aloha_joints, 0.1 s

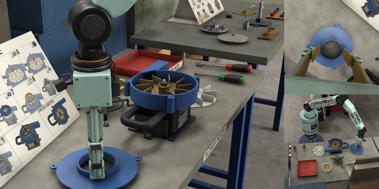R joints -14 53 83 0 44 10, 902 221 45, -1 0 -100, 8 -100 0, 97. Torso joints 104. Base. Camera 817 1106 603, -3 -92 -40, -100 3 0
[-0.247, 0.918, 1.456, 0.003, 0.775, 0.168, 0.55, 0.104, 0.000, 0.000, 0.000]

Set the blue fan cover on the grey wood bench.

[-0.246, 0.927, 1.463, 0.003, 0.754, 0.167, 0.50, 0.104, 0.000, 0.000, 0.000]
